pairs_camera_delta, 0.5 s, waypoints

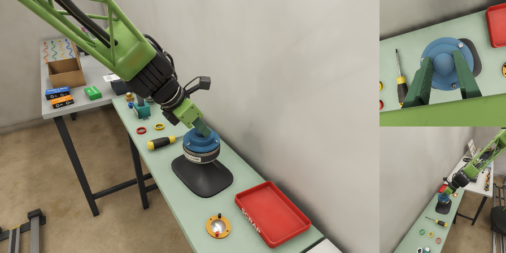R 38 8 645, 53 51 68, 46 50 -73, 34. Base. Camera 530, -2 -82 -57

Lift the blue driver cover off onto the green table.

position x=+2 y=-55 z=-20 rotation rx=+0.0 ry=+1.7 rz=+1.1 grip=-33 | base forward=+0 left=+0 turn_left=+0.0
